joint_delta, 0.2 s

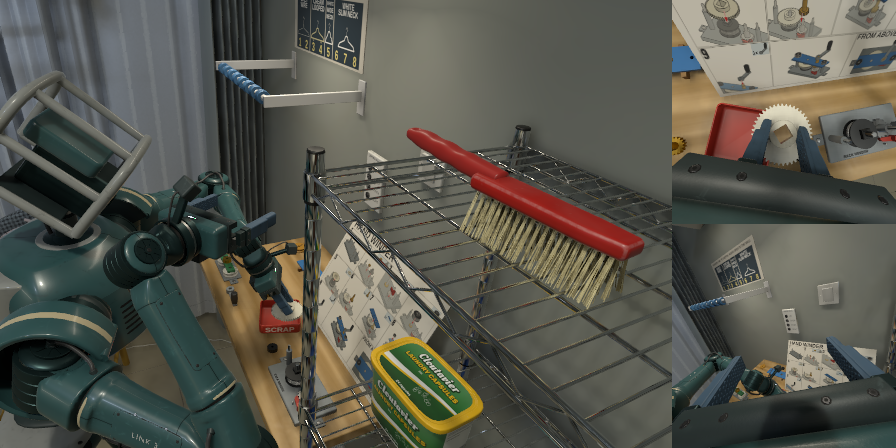R joints 76 31 -9 142 -106 88 41, 325 -84 499, 63 77 -7, 77 -63 0, 110. L joints 82 53 -90 131 -125 79 73, 431 162 105, 48 -6 -88, -13 -99 0, 35. Torso joints 400. Base. Camera 332 -787 850, 19 86 -47, 98 -19 5

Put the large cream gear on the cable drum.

R500500501500501500500500 L501413509471505508486466 B500500500
